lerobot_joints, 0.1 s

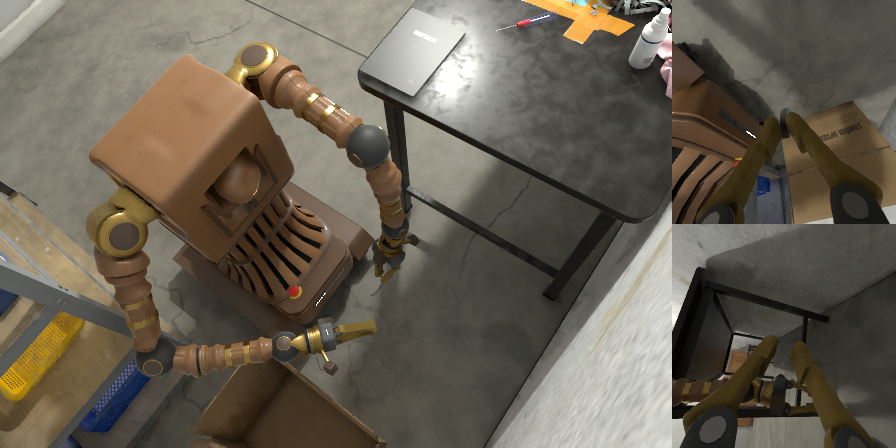R joints 29 38 121 94 131 4 -1, 516 -60 435, 63 76 -18, -7 -17 -98, 18. L joints 91 -4 4 83 -104 21 10, 419 105 268, 0 -41 -91, 99 -14 6, 8. Torso joints 11. Camera 791 -197 1681, -37 23 -90, 78 60 -17
{"right_j1.pos": 28.7, "right_j2.pos": 37.7, "right_j3.pos": 121.0, "right_j4.pos": 93.9, "right_j5.pos": 131.2, "right_j6.pos": 3.5, "right_j7.pos": -1.4, "right_grip.pos": 18, "left_j1.pos": 91.1, "left_j2.pos": -3.6, "left_j3.pos": 4.1, "left_j4.pos": 83.2, "left_j5.pos": -104.5, "left_j6.pos": 20.8, "left_j7.pos": 10.4, "left_grip.pos": 8, "t1.pos": 10.6}

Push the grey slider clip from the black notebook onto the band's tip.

{"right_j1.pos": 28.7, "right_j2.pos": 37.0, "right_j3.pos": 120.2, "right_j4.pos": 92.5, "right_j5.pos": 130.8, "right_j6.pos": 4.5, "right_j7.pos": -1.6, "right_grip.pos": 18, "left_j1.pos": 94.5, "left_j2.pos": -4.0, "left_j3.pos": 5.8, "left_j4.pos": 84.4, "left_j5.pos": -101.3, "left_j6.pos": 21.8, "left_j7.pos": 20.4, "left_grip.pos": 0, "t1.pos": 11.3}
